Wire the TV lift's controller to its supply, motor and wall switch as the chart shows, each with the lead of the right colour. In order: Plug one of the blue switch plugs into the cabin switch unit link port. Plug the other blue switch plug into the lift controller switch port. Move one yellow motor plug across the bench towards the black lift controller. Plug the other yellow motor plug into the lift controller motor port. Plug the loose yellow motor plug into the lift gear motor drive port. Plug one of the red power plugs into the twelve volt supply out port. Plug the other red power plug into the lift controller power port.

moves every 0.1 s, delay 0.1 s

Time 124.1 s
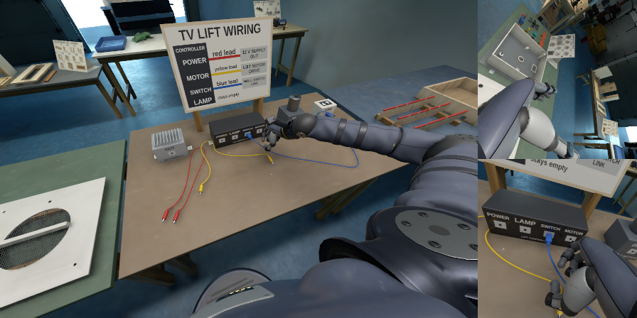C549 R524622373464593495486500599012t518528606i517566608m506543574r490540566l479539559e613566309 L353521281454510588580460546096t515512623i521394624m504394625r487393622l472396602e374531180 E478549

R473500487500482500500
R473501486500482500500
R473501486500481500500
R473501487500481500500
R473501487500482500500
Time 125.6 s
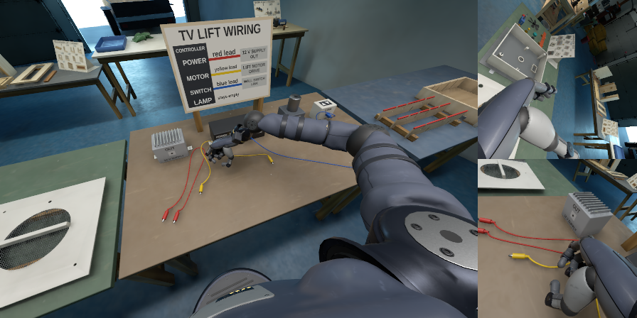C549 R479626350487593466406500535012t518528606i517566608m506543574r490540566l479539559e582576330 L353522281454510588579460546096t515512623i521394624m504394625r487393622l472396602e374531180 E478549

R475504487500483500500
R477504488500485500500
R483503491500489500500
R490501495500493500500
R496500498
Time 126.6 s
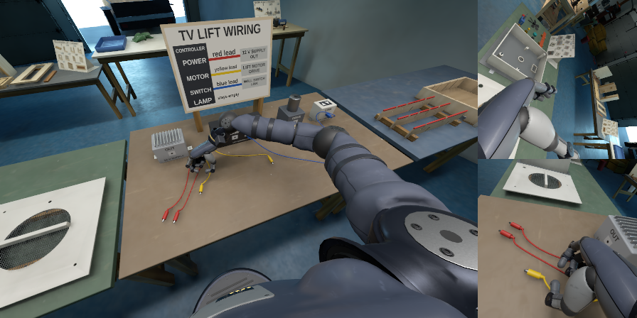C549 R465628342499593464400500503012t518528606i517566608m506543574r490540566l479539559e564580334 L353522281454510588580460546096t515512623i521394624m504394625r487393622l472396602e374531180 E478549

R497513487
R497516484500498500500
R497518484
R498518488
R499516493e499505498
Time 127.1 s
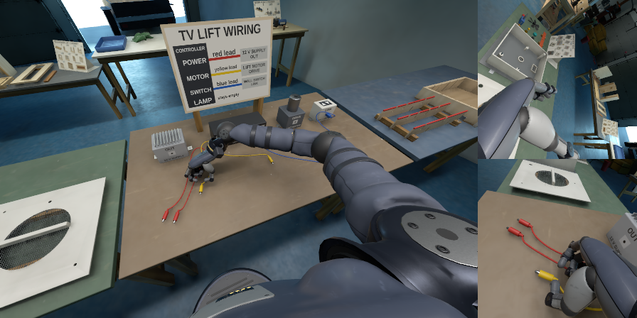C549 R464636335500593464400500501012t518528606i517566608m506543574r490540566l479539559e563584332 L353522281454510588580460546096t515512623i521394624m504394625r487393622l472396602e374531180 E478549

R499514496e500504498
R500510498e499505498
R500507499t500504500i501496500e499503499
R500504500t500505500i501495500
R500502500i501495500
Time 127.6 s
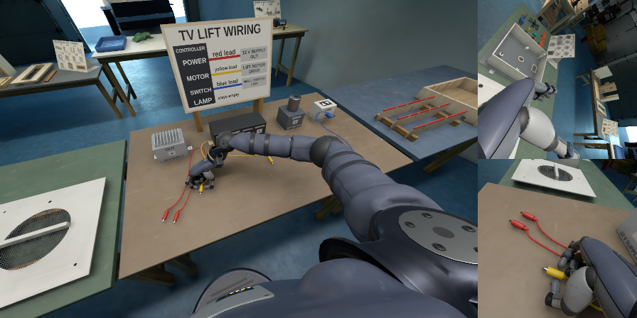C549 R463642333500593464400500501011t518528606i518565608m506543574r490540566l479539559e563587331 L354522281454510588580460546096t515512623i521394624m504394625r487393622l472396602e374531180 E478549

Ri500495500
hold
Rt500502500
Rt500503500
Rt500501499i501497499
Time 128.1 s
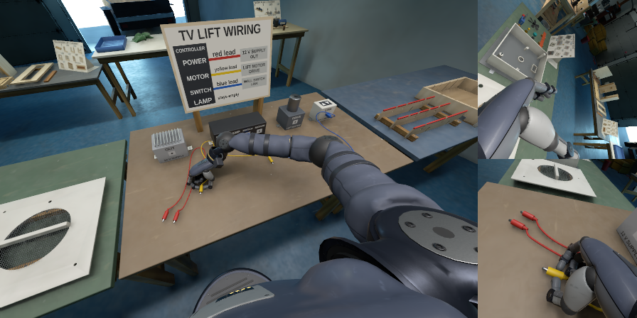C549 R463642333500593464400500501003t518533606i518559608m506543574r490540566l479539559e563587332 L353522281454510588579460546096t515512623i521394624m504394625r487393622l472396602e374531180 E478549

Rt501508496i502490495m500500498r500501498l500500498
Rt501514492i503485491m500500497r500500497
Rt501512494i502489493m500500497r500500497l501500497
Rt500508497i501492497m500500497r500500497
R501498500t500503499i501496499m500500497r500500497l501501498
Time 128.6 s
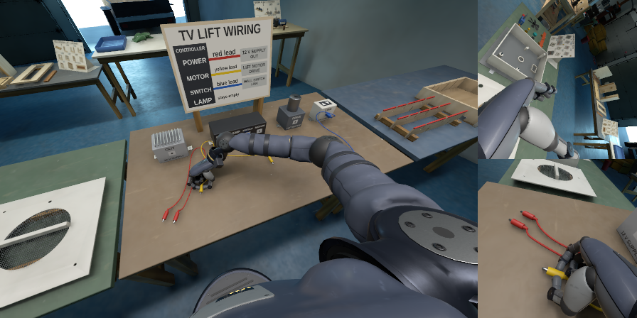C549 R463643333500593464400500501000t518535605i519556607m507544571r490540563l479539557e563587331 L353522281454510588579460546096t515512623i521394624m504394625r487393622l472396602e374531180 E478549

R501493501m500500497r500500497l500500498
R500484502t500502499i500497499m500500497r500500497l500500498
R501475503499502500500t500501499m500500497r500501498l500500498
R503467506499506500500i500498498m500501498l500501499
R505461508498510500500m500501500r499502500l500501500
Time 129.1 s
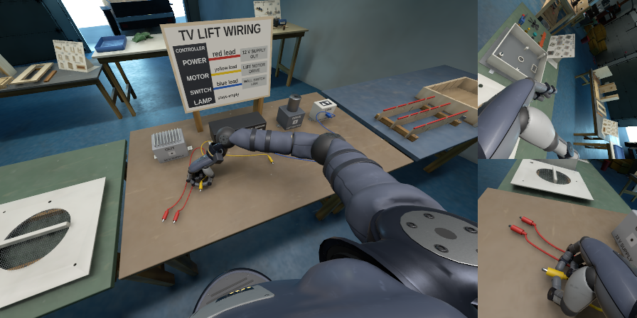C549 R464636334499593463400500502001t518534606i518557608m507544566r490540559l479540553e564584332 L353522281454510588579460546096t515512623i521394624m504394625r487393622l472396602e374531180 E478549

R507456511498514500500m500500502r499501501l500500501e516475505
R508454512497516499500
R508454512497517499500
R508454511497517500500i500496499
R509453512497517500500t500502499i501495498m500500499
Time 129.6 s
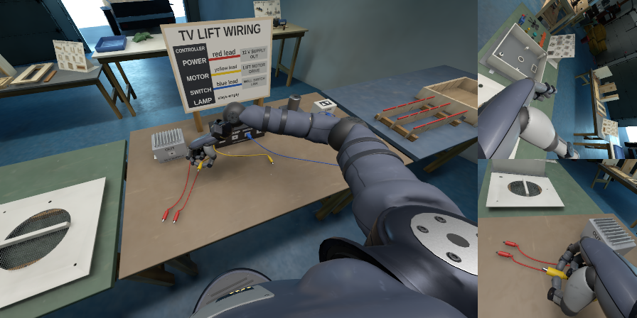C549 R467612340490592461404502528001t518534606i518558608m507544568r490541560l478540554e573572334 L353522281454510588580460546096t515512623i521394624m504394625r487393622l472396602e374531180 E478549

R509453512497517499500t500503499m500500498r500501499l501501499
R508454512497517499500r500501498e511475500
R508454511497517499500m500501498l500501498e508474500
R509455512497517499500t501502499i501496498e508476499
R509458512498517499500i500497498e506477499
